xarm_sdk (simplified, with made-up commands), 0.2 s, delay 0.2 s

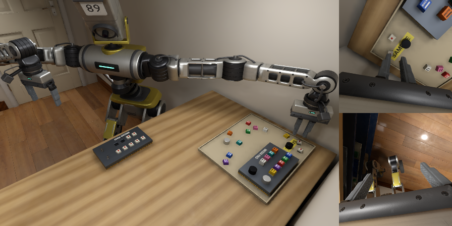R 306 -175 138, 0 0 -100, 0 -100 0, 110. L 101 797 68, 1 2 -100, -16 -99 -2, 21. Base. Camera 775 509 563, -76 -26 -59, -32 95 0
right.set_servo_cartesian([305.6, -174.7, 138.0, -179.8, 0.1, 0.0])
right.set_gripper_position(850)
left.set_servo_cartesian([101.4, 796.9, 68.3, -178.6, -0.4, -9.1])
left.set_gripper_position(166)
base.move(0.0, 0.0, 0.0)

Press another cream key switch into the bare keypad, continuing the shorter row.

right.set_servo_cartesian([305.9, -174.5, 138.1, -179.9, 0.1, 0.0])
left.set_servo_cartesian([95.9, 811.4, 44.7, -177.2, 0.4, -8.8])
